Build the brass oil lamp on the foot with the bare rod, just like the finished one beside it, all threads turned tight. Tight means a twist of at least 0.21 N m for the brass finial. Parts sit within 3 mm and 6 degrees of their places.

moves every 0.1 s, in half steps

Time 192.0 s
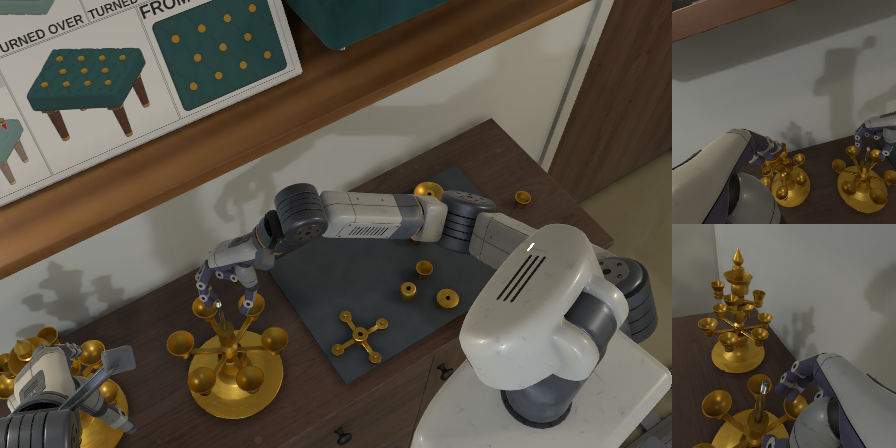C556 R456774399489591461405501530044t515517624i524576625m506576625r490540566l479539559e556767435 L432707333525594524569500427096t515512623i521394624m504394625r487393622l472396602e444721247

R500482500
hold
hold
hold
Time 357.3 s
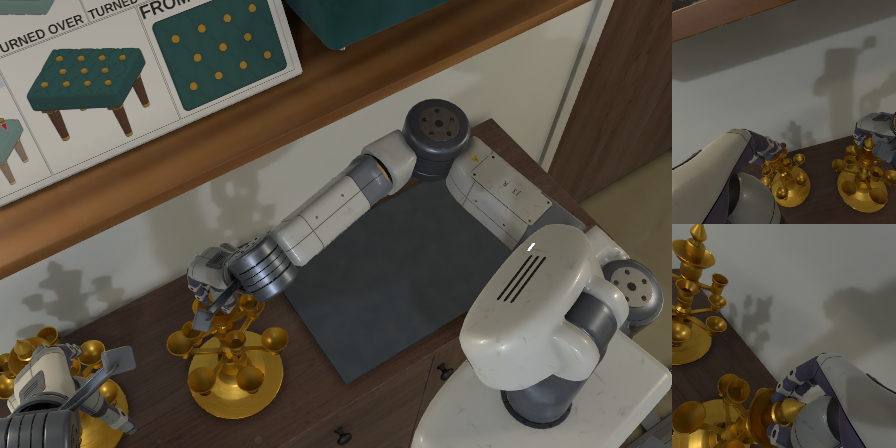C556 R454763392500600500422500563018t514529624i524562625m506563625r490543556l478542551e536712433 L432707333525594524569500427096t515512623i521394624m504394625r487393622l472396602e444721247

R499498503500504500500
R498498501500508500500
R498498501500512500500
R498498501500516500500
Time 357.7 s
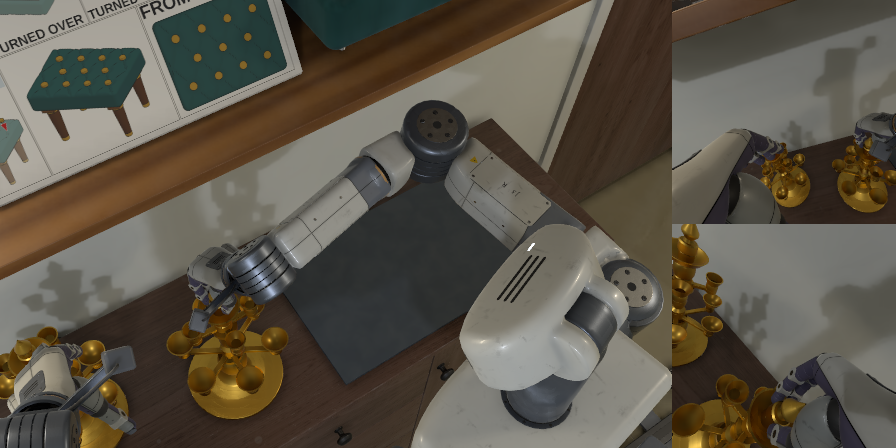C556 R454763392500600500426500567018t514529624i524562625m506563625r490543556l478542551e535712432 L432707333525594524569500427096t515512623i521394624m504394625r487393622l472396602e444721247

R499498503500514500500t512535484i497483493
R499498503500510500500
hold
hold
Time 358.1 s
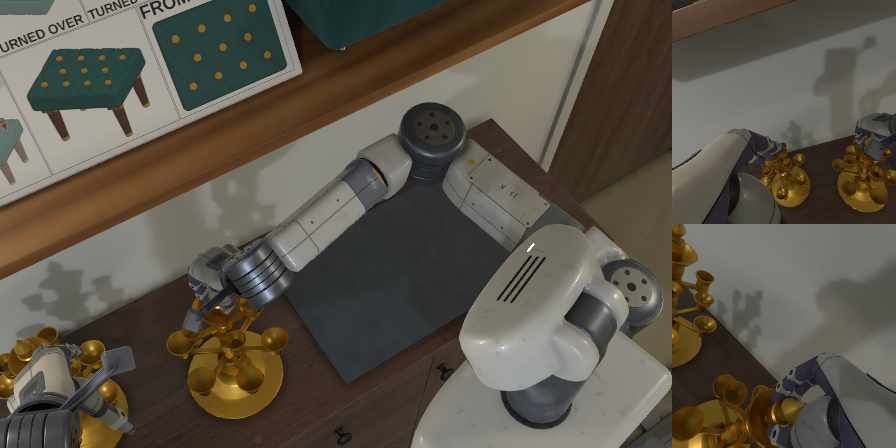C556 R454763392500600500429500571018t514529624i525562625m506563625r490543556l478542551e534712431 L432707333525594524569500427096t515512623i521394624m504394625r487393622l472396602e444721247

R498498501500504500500
R498498501500508500500
R498498501500512500500
R498498501500516500500t513535484e489490485
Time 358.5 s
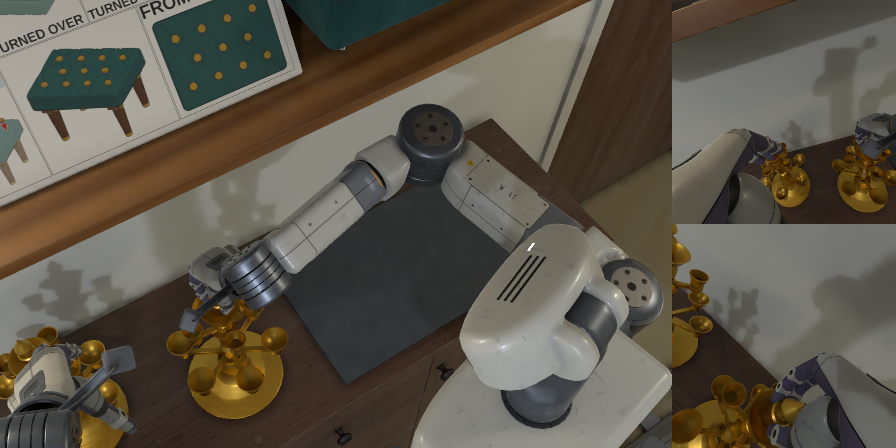C556 R454763392500600500433500574018t514529624i525562625m506563625r490543556l478542551e534712430 L432707333525594524569500427096t515512623i521394624m504394625r487393622l472396602e444721247

R498498501502514499500
R498498501500512500500
hold
R499498503500504500500
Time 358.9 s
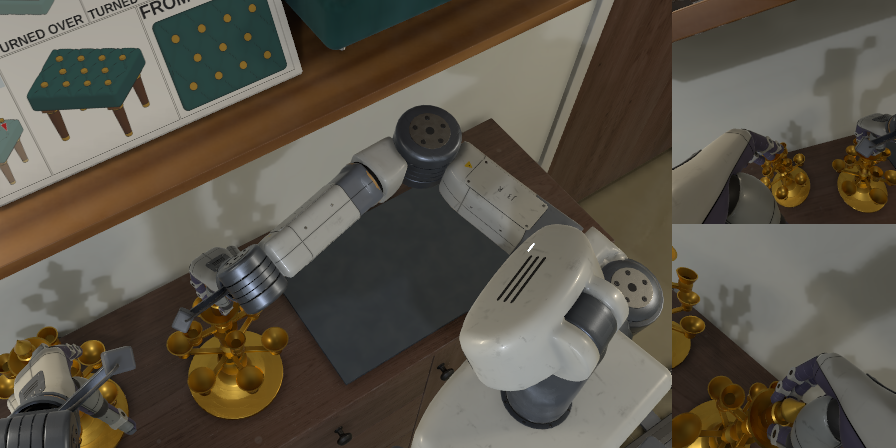C556 R454763392500600500437500578018t514529624i525562625m506563625r490543556l478542551e533711429 L432707333525594524569500427096t515512623i521394624m504394625r487393622l472396602e444722247

hold
hold
R498498501500504500500t514535484i496483493
R498498501500506500500
R498498501500512500500
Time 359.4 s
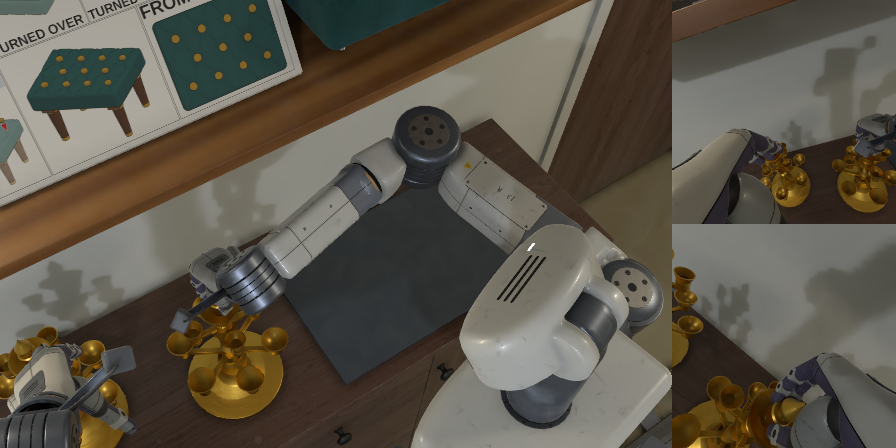C556 R454763392500600500439500579018t514529624i525562625m506563625r490543556l478542551e532711428 L432707333525594524569500427096t515512623i521394624m504394625r487393622l472396602e444722247

R499498503500516500500
R499498503500514500500
R498498501500512500500
hold
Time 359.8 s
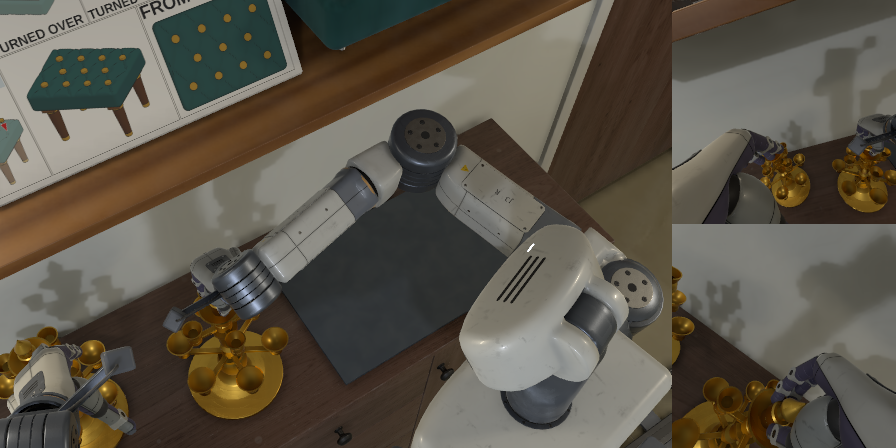C556 R454763392500600500446500584018t514529624i525562625m506563625r490543556l478542551e531711427 L432707333525594524569500427096t515512623i521394624m504394625r487393622l472396602e444722247

hold
hold
R499498503500504500500
R499498503500508500500
R498498501500512500500
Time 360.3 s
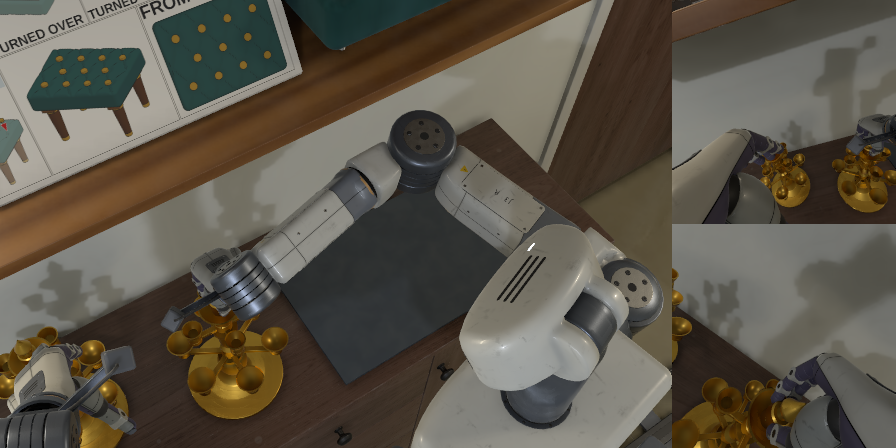C556 R454763392500600500447500585018t514529624i525562625m506563625r490543556l478542551e530711426 L432707333525594524569500427096t515512623i521394624m504394625r487393622l472396602e444722247

R498498501500516500500
R499498503500514500500t515535484
R499498503500512500500
hold
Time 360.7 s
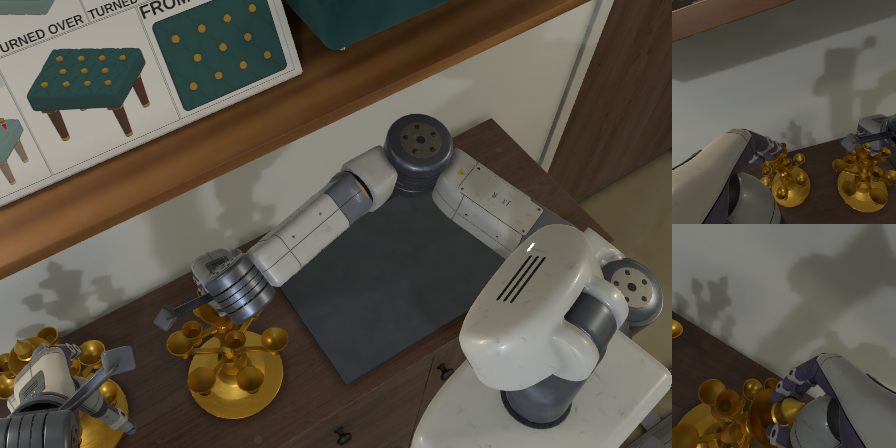C556 R454763392500600500454500589018t515529625i525562625m506563625r490543556l478542551e529711424 L432707333525594524569500427096t515512623i521394624m504394625r487393622l472396602e444722247

hold
hold
R498498501500504500500
R498498501500508500500
R499498503500512500500
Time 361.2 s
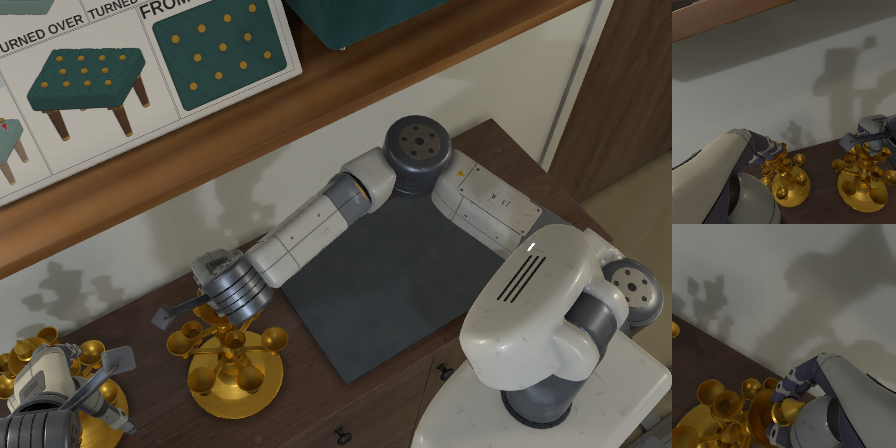C556 R454763392500600500456500590018t515529625i525562625m506563625r490543556l478542551e528711424 L432707333525594524569500427096t515512623i521394624m504394625r487393622l472396602e444722247

R499498503500516500500
R499498503500516500500
R499498503500512500500
hold
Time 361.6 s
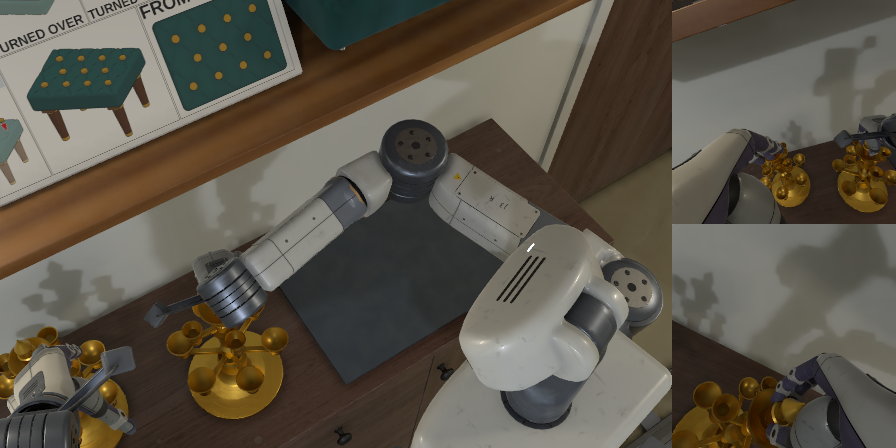C556 R454763392500600500463500593019t515529625i525562625m506563625r490543556l478542551e527712422 L432707333525594524569500427096t515512623i521394624m504394625r487393622l472396602e444722247

hold
Rt512527490i497487495m500488495
Rt504510498i499495499m500496499
Rt500499500i500501500m500501500
Rt500497500i500503500m499503500
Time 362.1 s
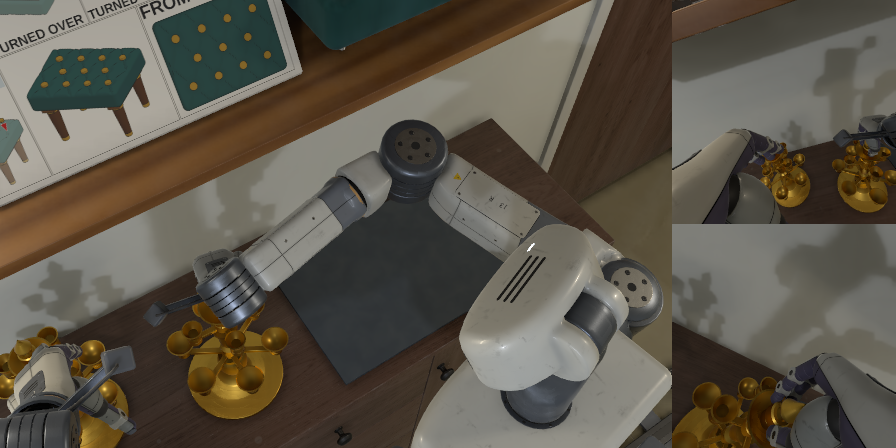C556 R454763393500600500464499593021t513527625i525562625m506564626r490543556l478542551e527712422 L432707333525594524569500427096t515512623i521394624m504394625r487393622l472396602e444722247

R500500500t501496500i500506500m500505500
Rt502490499i500513500m500512500r500500503l500498504
Rt502490499i499511500m500509500r500499503l500499503
Rt501495500i499506500m500505500r500498507l501498506
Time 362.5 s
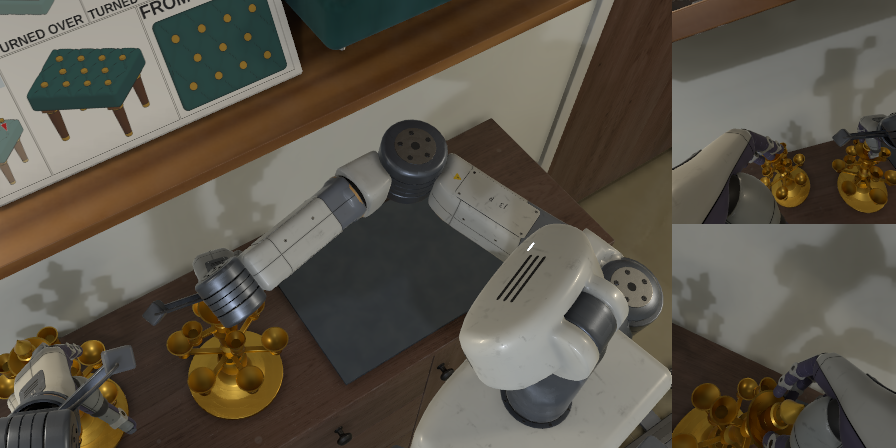C556 R454763393500600500465499594041t515518624i525574625m506574626r490542558l478540554e527712422 L432707333525594524569500427096t515512623i521394624m504394625r487393622l472396602e444722247

Rr500499504l501499504
Rt500502500l500500503
Rr500500502l500500502
hold
Rr500500502
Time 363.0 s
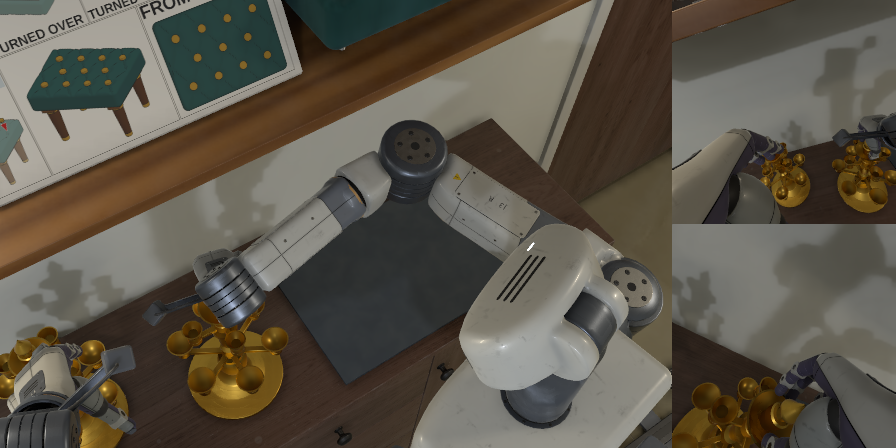C556 R454763393500600500465500594041t515518624i524575625m506575626r490541564l478539559e527712422 L432707333525594524569500427096t515512623i521394624m504394625r487393622l472396602e444722247

Rr500500502l501500501
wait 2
R502500499r500499501
R502500499500498500500t500504500i500496500m500496500
R502500499500482500500t500508499i499496499m500496499
R502500499500460500500t500504500i500497500m500497500
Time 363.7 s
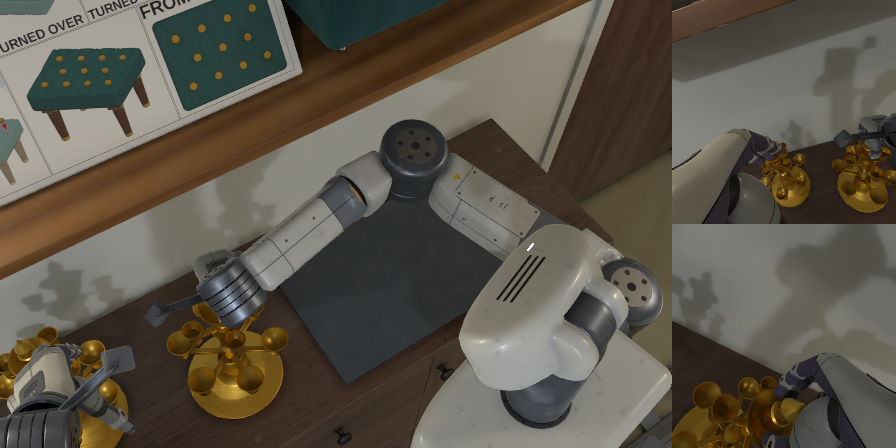C556 R454763392500600500461500592035t515522624i524572625m506572625r490540566l479539559e528712423 L432707333525594524569500427096t515512623i521394624m504394625r487393622l472396602e444722247

R500500500500432500500t500509498i499495499m500495498r500500499l500500499e540492547
R501500502498410501500t500498500i500501500m501500500r500501500l500500501
R501500502497398499500t500507499i500497500m500496499r500501499l500500499
R501500502500396500500t499496501i501502501m500502501r500500501l500500501e563518563
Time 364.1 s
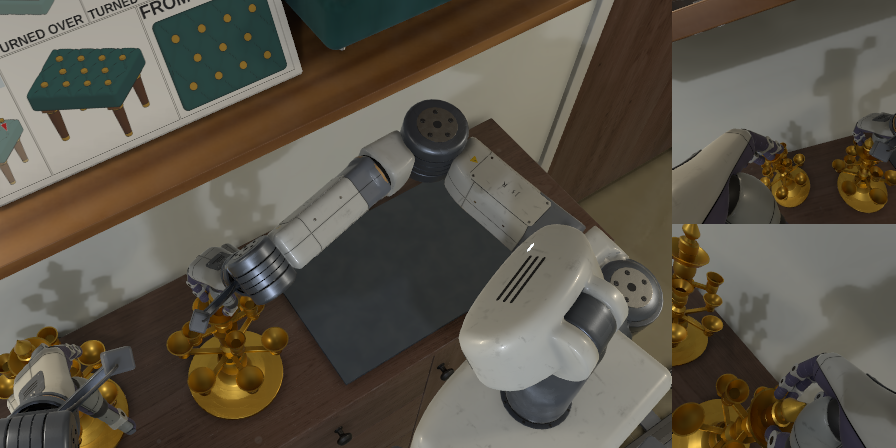C556 R454763392500600500419500559029t515526623i523570625m506569625r490541565l479539559e537712434 L432707333525594524569500427096t515512623i521394624m504394625r487393622l472396602e444722247

R500500500500396500500
R500498500498400501500i500502500
R500498500498416501500
R498500501498436501500e518518516
